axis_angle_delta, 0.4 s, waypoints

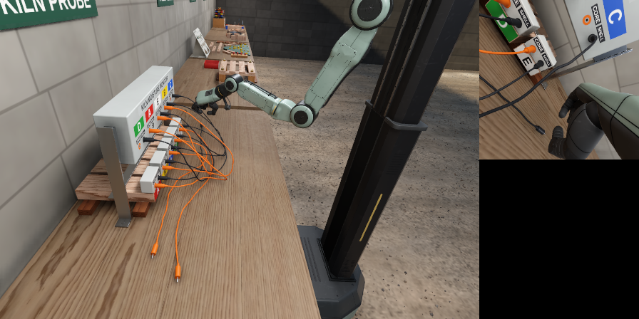R 641 -325 97, 9 -50 -86, 99 -2 11, 10, tips 22 36 128, 23 77 131, 8 52 89, -13 48 80. Base. Camera 491 939 622, -3 -85 -53, -100 0 6

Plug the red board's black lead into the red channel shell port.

position: 2.4 -4.7 -5.4; rotation: -0.37 0.52 0.77 12.1; gripper: 1.0; thumb: 0.0 -0.1 0.1; index: 0.0 0.0 0.0; middle: 0.0 0.0 0.0; ring: 0.0 0.0 0.0
